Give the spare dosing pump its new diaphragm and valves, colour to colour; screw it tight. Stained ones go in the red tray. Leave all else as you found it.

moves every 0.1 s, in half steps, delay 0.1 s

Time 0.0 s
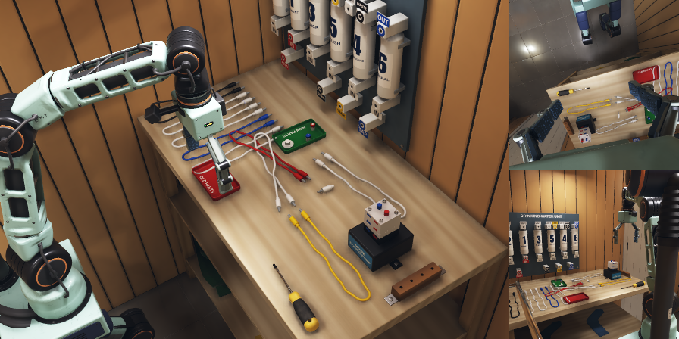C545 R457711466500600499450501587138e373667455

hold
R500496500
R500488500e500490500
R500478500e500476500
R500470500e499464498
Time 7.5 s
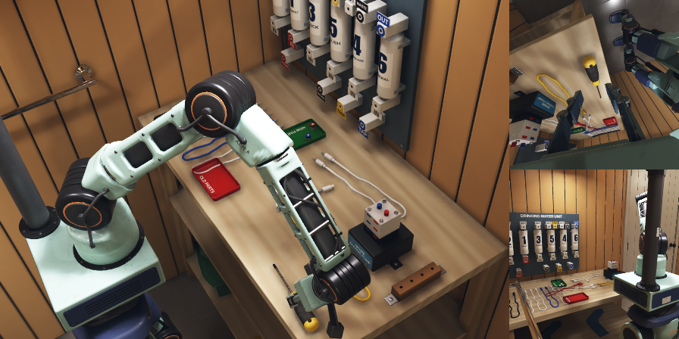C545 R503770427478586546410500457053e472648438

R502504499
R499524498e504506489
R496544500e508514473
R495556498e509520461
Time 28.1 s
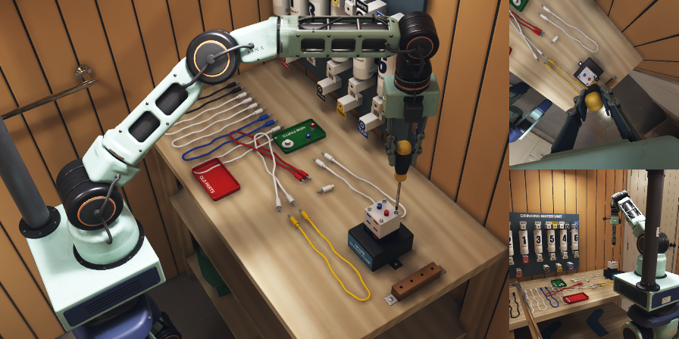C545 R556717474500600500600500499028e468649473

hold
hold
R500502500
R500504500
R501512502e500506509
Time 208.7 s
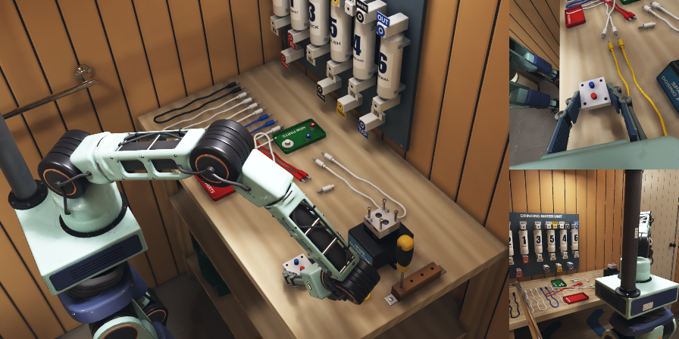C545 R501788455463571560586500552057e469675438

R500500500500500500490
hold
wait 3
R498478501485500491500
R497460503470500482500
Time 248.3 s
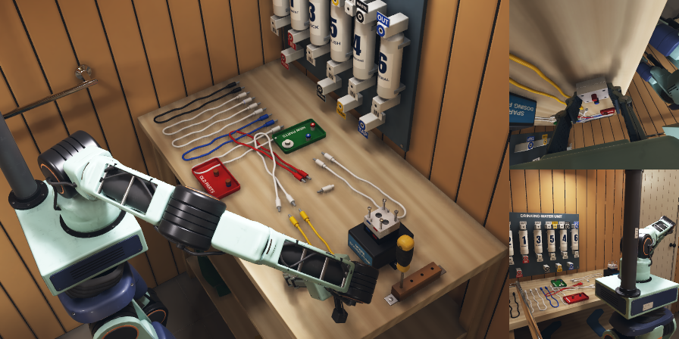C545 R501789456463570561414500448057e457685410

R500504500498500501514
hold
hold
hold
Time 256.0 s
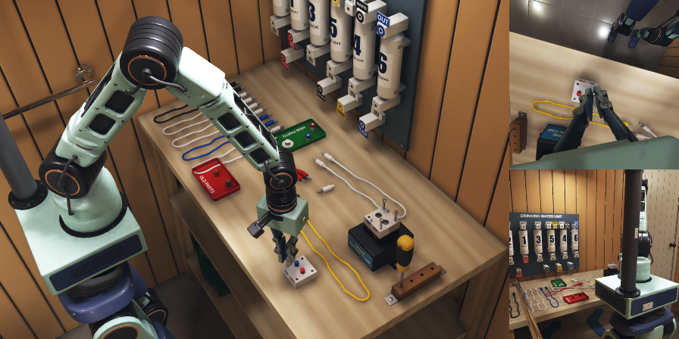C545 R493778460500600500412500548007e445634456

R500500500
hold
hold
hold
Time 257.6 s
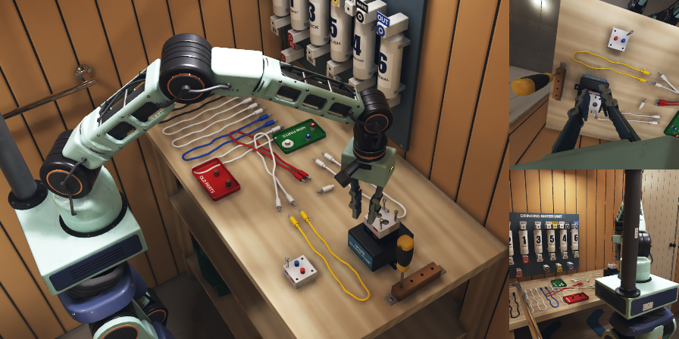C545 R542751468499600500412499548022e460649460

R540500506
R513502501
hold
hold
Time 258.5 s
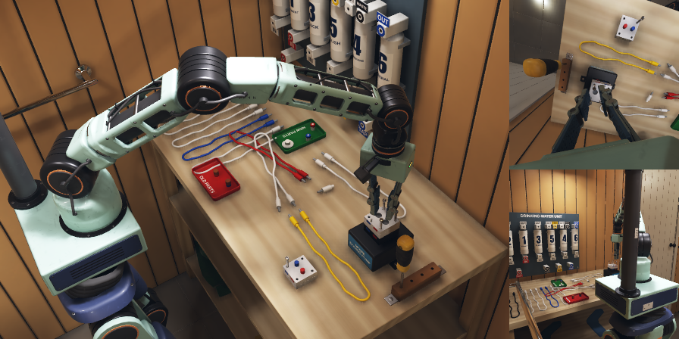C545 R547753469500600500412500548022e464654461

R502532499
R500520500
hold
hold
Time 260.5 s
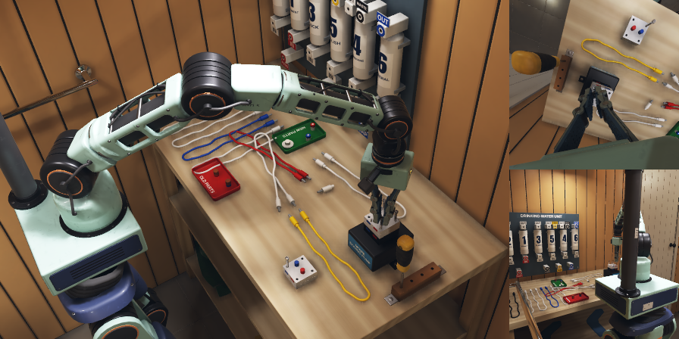C545 R547757468500600501408500538007e465655459

R500474500
R493452499
R458460488500502500500
R420484476498506501500e443430479
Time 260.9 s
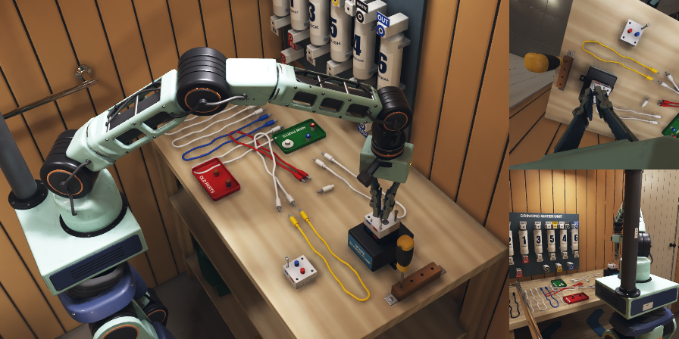C545 R543750467500600500408500539007e460649459

R396508467500508500500
R391524465501506502500
R389532466501506502500
R390534468499506503500
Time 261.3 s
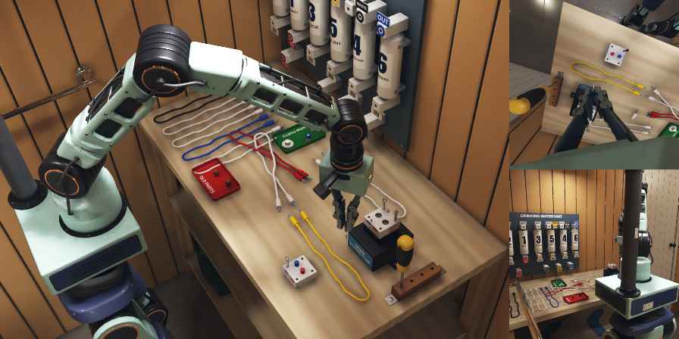C545 R523753461501600500410501543007e449638455

R390540468499506503500
R399548468499506503500
R427554478501506502500
R458552488
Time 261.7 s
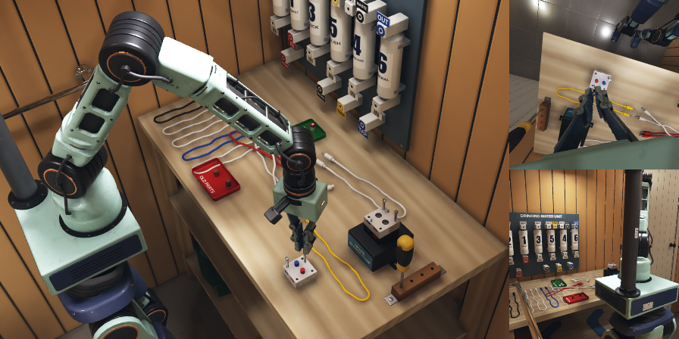C545 R500764453501600500412501548007e438630452

R482532495
R495510498
hold
hold
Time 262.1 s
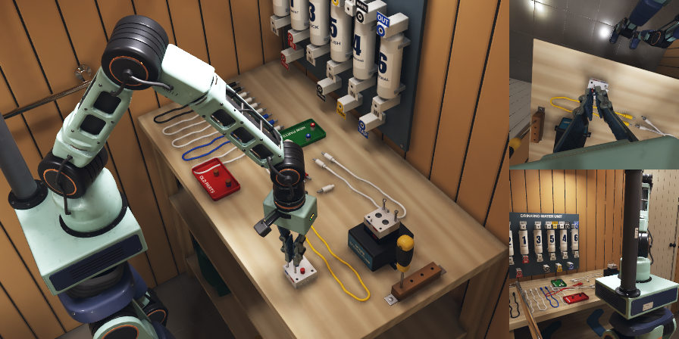C545 R497768452500600500412500548007e440631451

R504506494
R508514488
R507516490
R503514497
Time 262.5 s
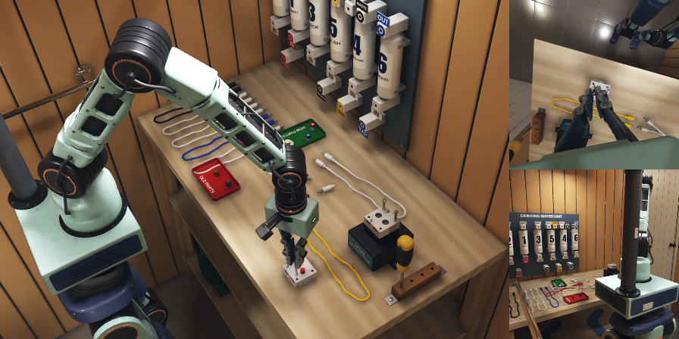C545 R498771451500600501412500548007e442632450

R500514500
R500516500
R500510500
hold
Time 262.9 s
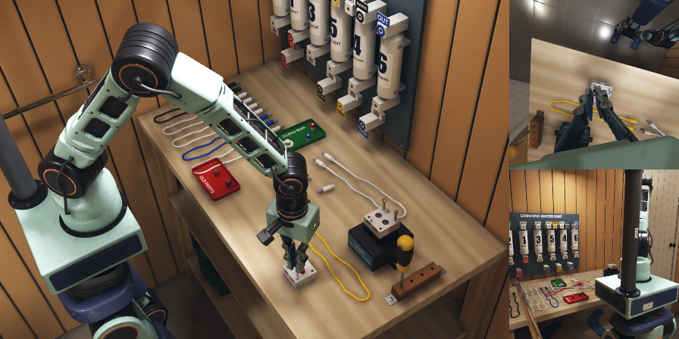C545 R498773451500600500412500548007e443634450

hold
hold
R501514502
R501528502
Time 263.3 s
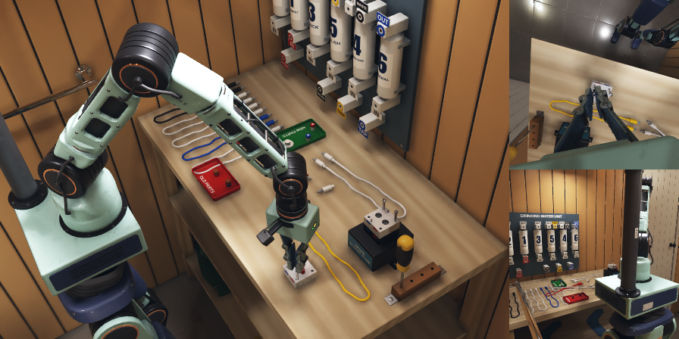C545 R498774451500600500412500548007e444634450

R500528500
R500518500
hold
R500502500498500501512
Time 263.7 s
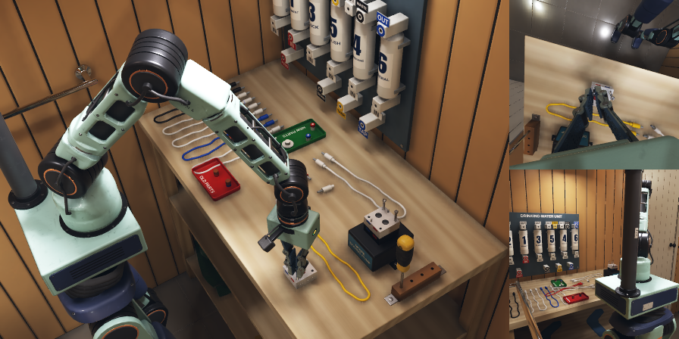C545 R498778451500600500412500548007e447636450

hold
hold
R499500498
hold
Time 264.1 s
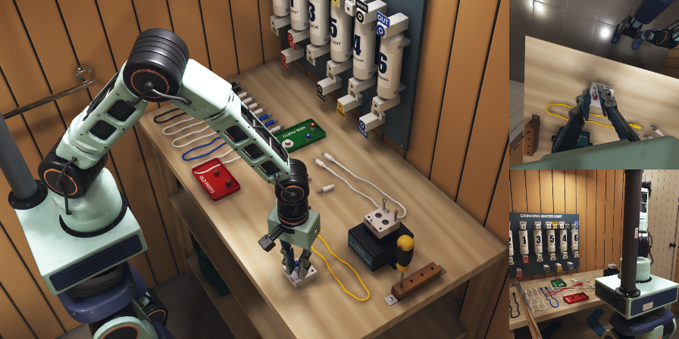C545 R498779451500600500412500548019e447637450

hold
hold
R500482500
R503464503
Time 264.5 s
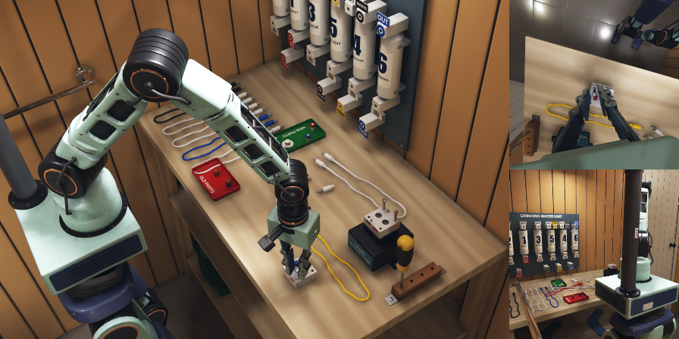C545 R498777451500600500412500548019e446636450

R524444514
R547434527500500500503
R569442542
R583456551
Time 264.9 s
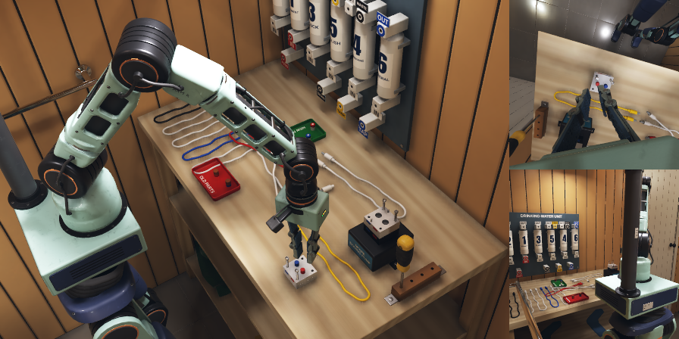C545 R507764456500600500412500548022e444633454

R592468556
R595472557
R594472555502500499500
R596472554
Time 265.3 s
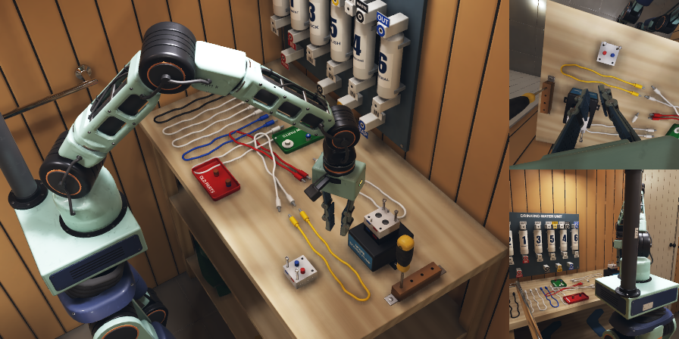C545 R527758469499600500412499548022e453641459

R594472555
R591474554
R579476546
R558482533
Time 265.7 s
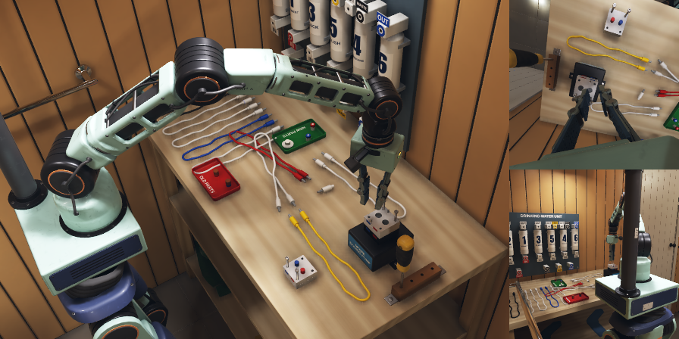C545 R545753480499600500412499548022e462651464

R531490517
R511498506
hold
hold
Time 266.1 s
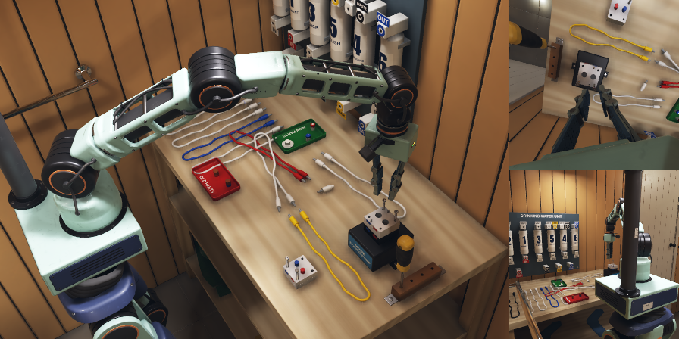C545 R550751483500600500412500548022e467658468

R500514500
R500528500
R500536500
R500534500
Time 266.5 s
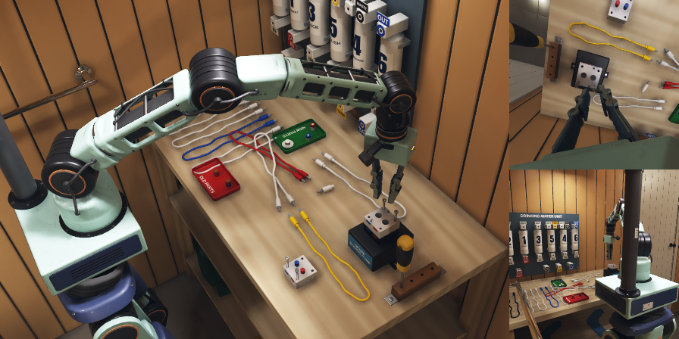C545 R550756483500600500412500548022e467660468

R500520500
R500506500
hold
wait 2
R500500500500500500477
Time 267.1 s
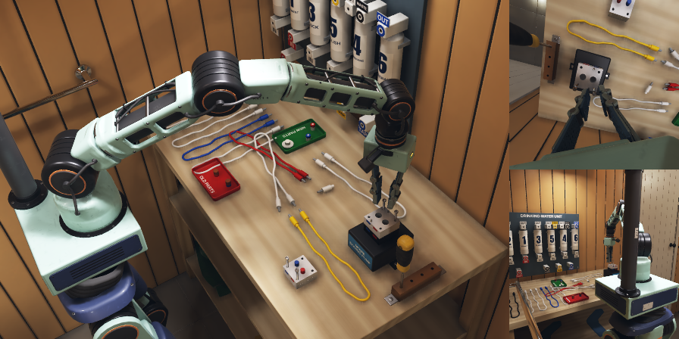C545 R550759483500600500412500548022e468660468

hold
hold
hold
hold
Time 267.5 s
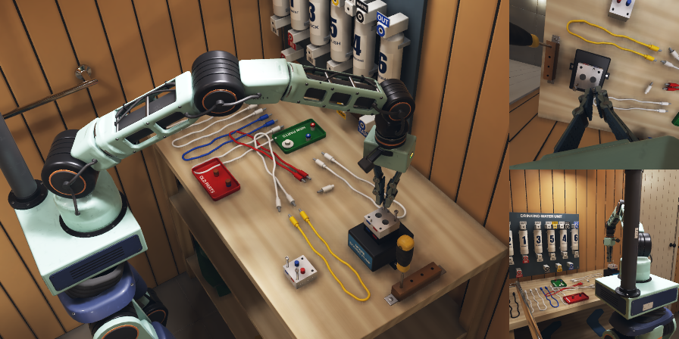C545 R550759483500600500412500548007e468660468

hold
R500498500500498500500
R500494500500492500500
R500492500500488500500
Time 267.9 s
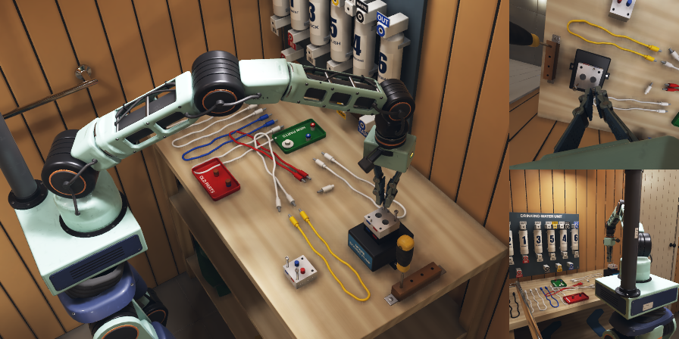C545 R550759483500600500411500546007e468660467

R500490500500486500500
R500488500500488500500
hold
hold
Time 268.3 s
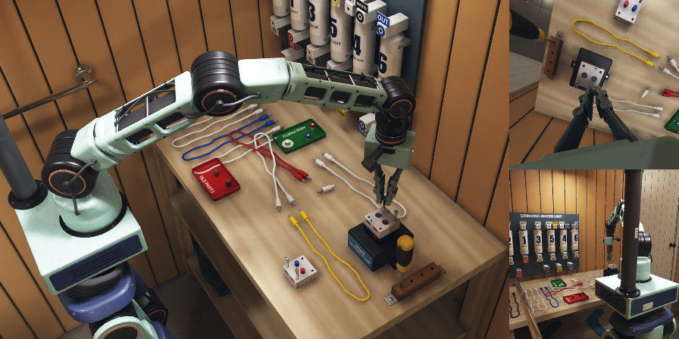C545 R550757483500600500408500539007e468660467

hold
hold
R500474500
R495448498
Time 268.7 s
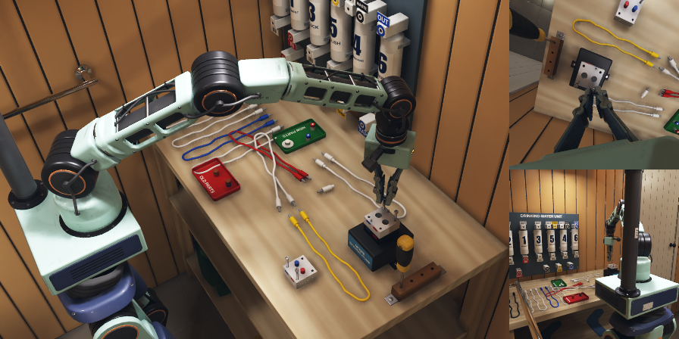C545 R550755483500600500408500539007e467659467

R463448486500502500500
R428470471500504500500
R406502460500506500500
R398532457501508502500
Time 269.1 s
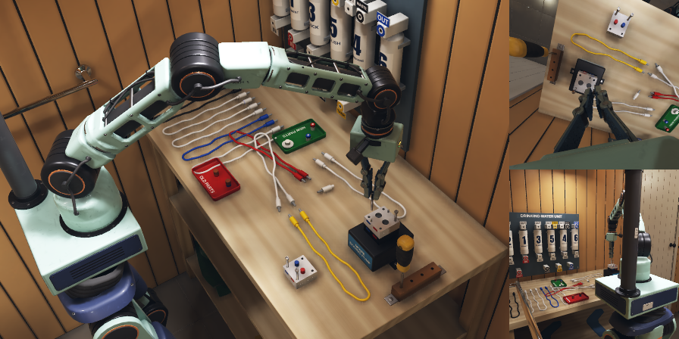C545 R537748477501600500409501541007e457644463

R396548456499506503500
R394548457499506503500
R394548457501506502500
R401550458501506502500
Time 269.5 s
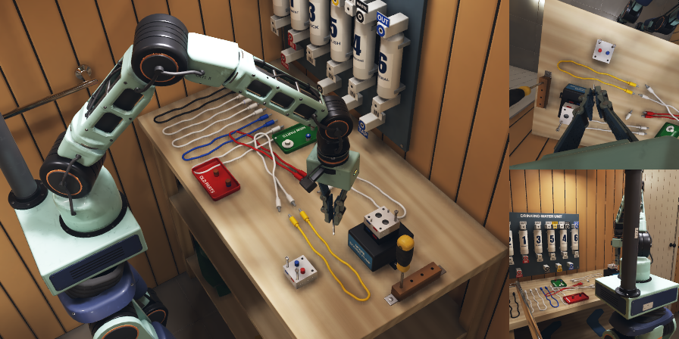C545 R515759468501600500411501546007e445634459

R420550467499506503500
R445546478
R472528491
hold
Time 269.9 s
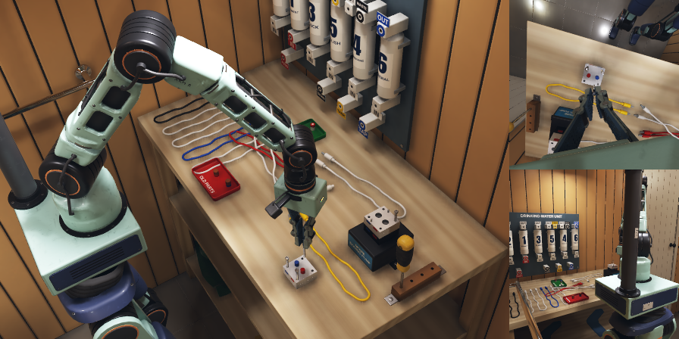C545 R502768462500600500412500548007e443632457

hold
hold
R501508513
R502514523
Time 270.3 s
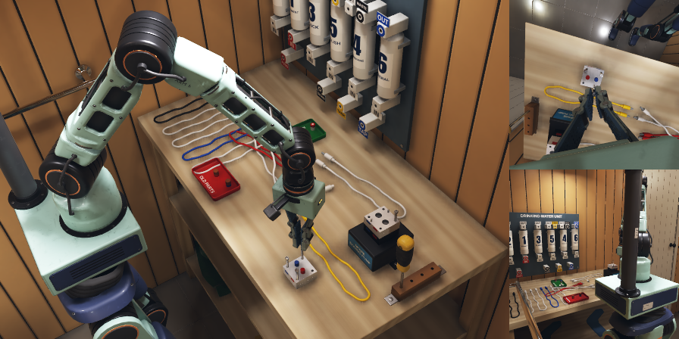C545 R502769463500600500412500548007e443632457

R502516519
R500514504
R499514498
R500514500
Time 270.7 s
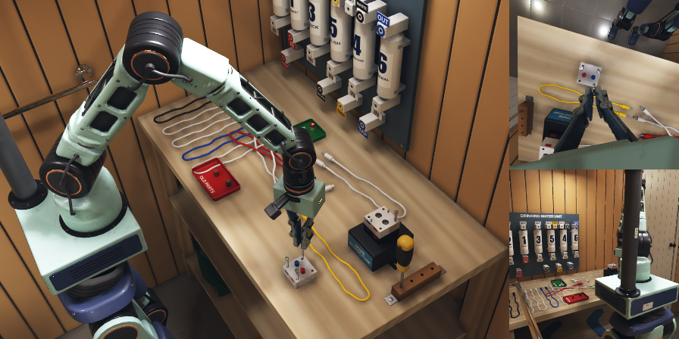C545 R502772465500600500412500548007e446634458

R501510502
hold
hold
hold
R500514500
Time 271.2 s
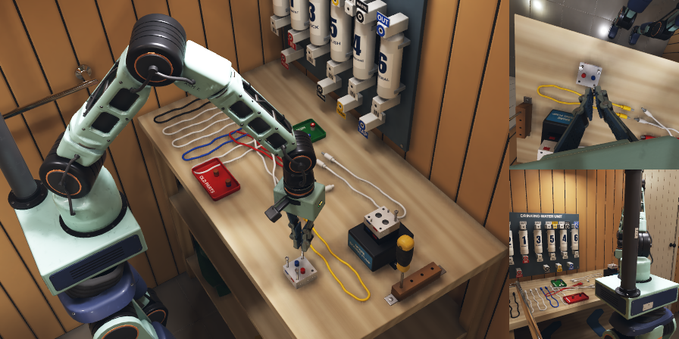C545 R502773465500600500412500548007e446635459

R500528500
R500526500
R500516500
hold
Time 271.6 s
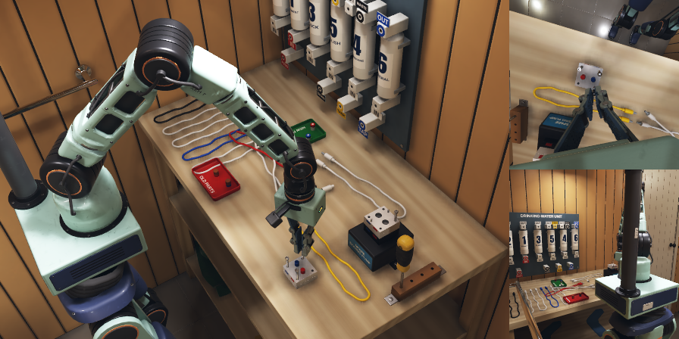C545 R502778465500600500412500548007e449637458

R500502500500502500512
hold
hold
R500500500
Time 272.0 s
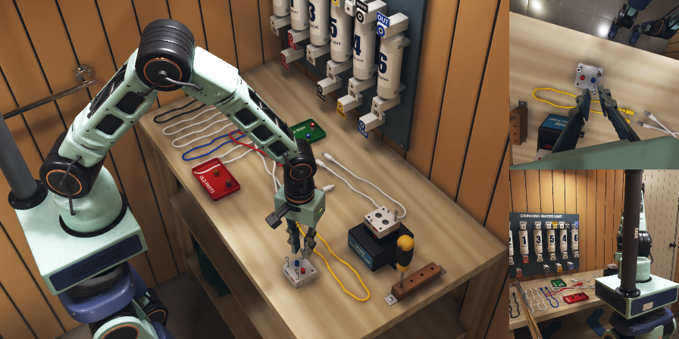C545 R502778465500600500413500549019e450638459

hold
hold
R500484500
R505466502
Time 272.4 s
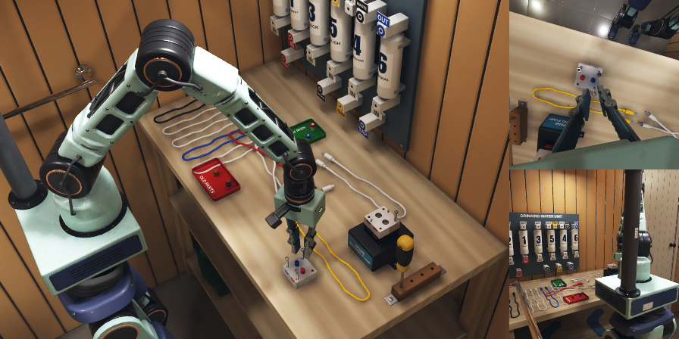C545 R502778465500600500413500549019e450638459

R536446506
R572436510500498500503
R600438513
R609446515
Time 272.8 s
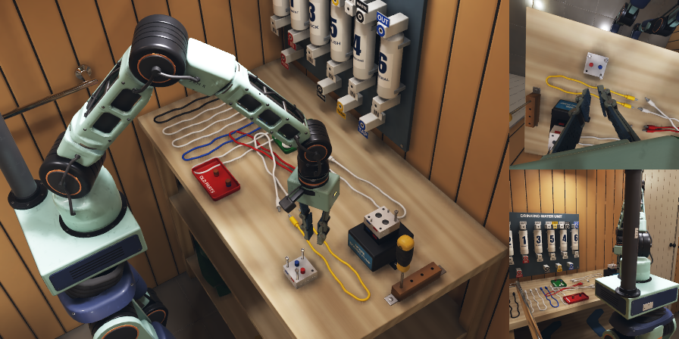C545 R516764467500600500412500548022e449637459

R612452516
R614454515
R615454517
R612458516
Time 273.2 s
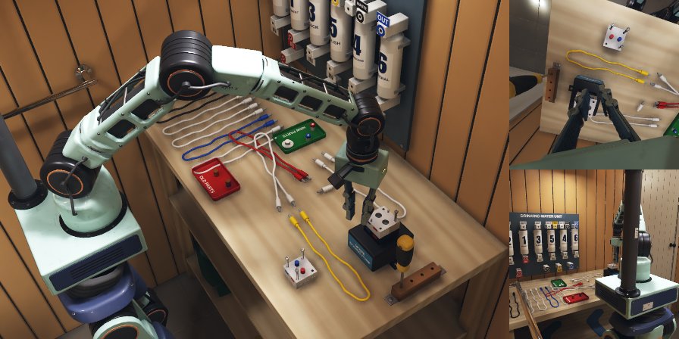C545 R540754471499600500412499548022e460649462

R593476514
R572494510
R540500506
R513502501
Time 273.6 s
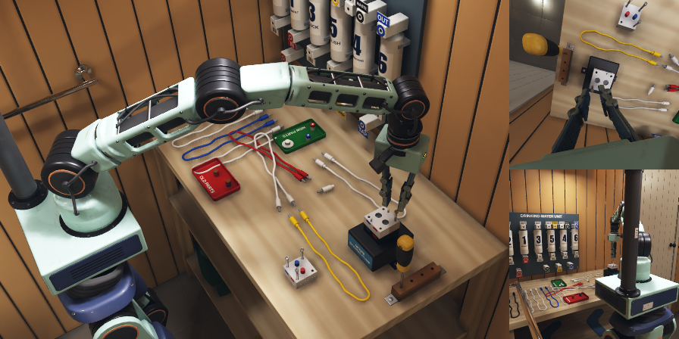C545 R555751474499600500412499548022e469662465

hold
hold
R502500499
hold
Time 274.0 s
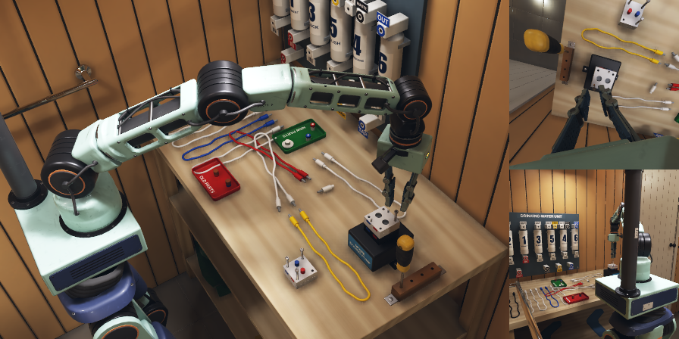C545 R556751474500600500412500548022e470664465

hold
R500514500
R500530500
R500538500
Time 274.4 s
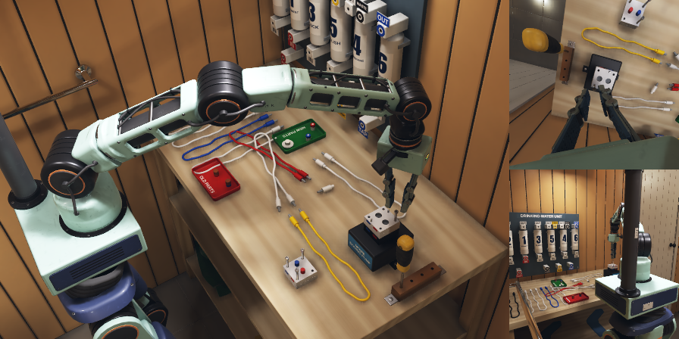C545 R556753474500600500412500548022e470664465

R502534499
R500518500
hold
hold
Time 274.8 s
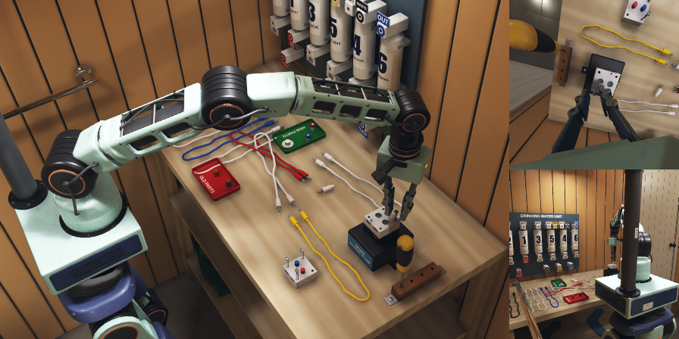C545 R556759474500600500412500548022e471667465

R500500500
R500500500502500499477
R500500500
hold
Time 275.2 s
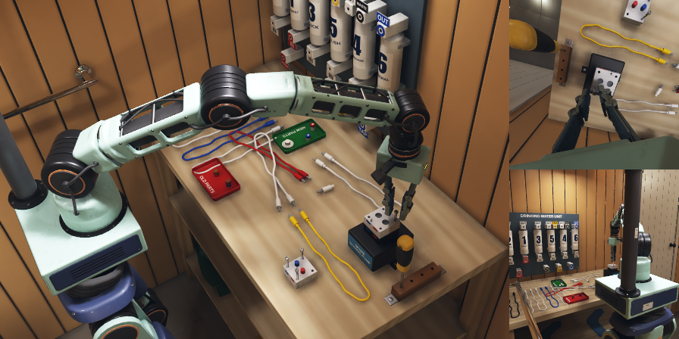C545 R556758474500600500412500548017e471666465

hold
hold
hold
R502498499500498500500
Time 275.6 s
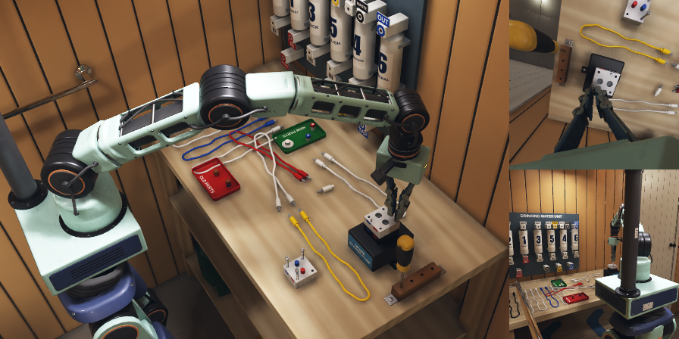C545 R556758474500600501412500548007e471666464

R502496499500492500500
R502494499500488500500
R502490499500486500500
R502490499499488498500
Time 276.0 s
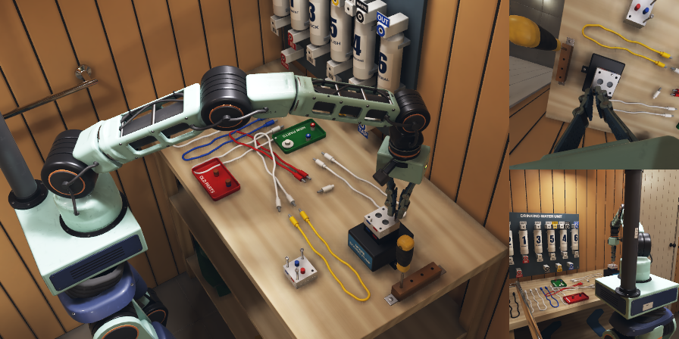C545 R556758474499600501409499542007e471667464

R502490499499494498500
hold
hold
hold
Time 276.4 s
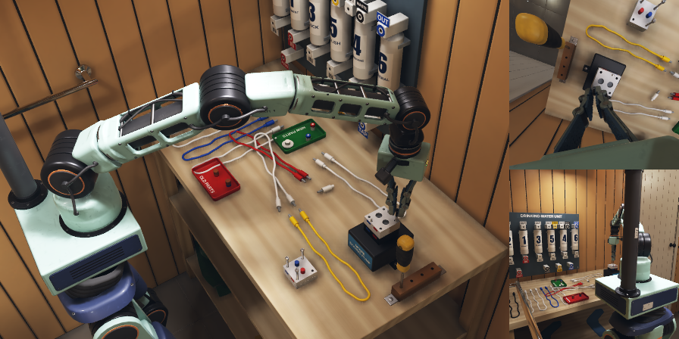C545 R556757474500600500408500539007e471666464

hold
R498472501
R493448499
R462448488500502500500
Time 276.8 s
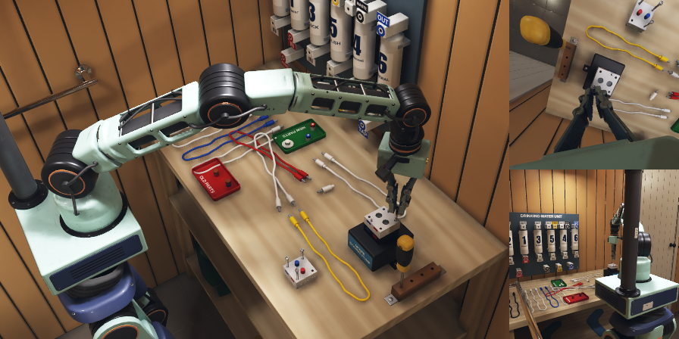C545 R555751474500600500408500539007e469663464

R426470476500504500500e444410472
R401502469500506500500e435408467
R391532467501506502500
R390548468502506504500
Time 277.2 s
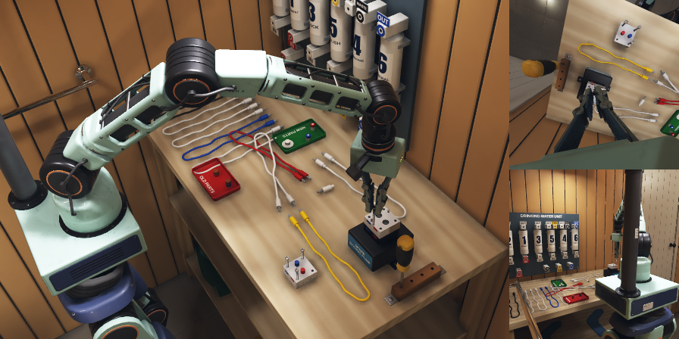C545 R537751468502600500410501543007e456644458

R386550465499506503500
R388550464499508503500
R394550468
R414552474501504502500
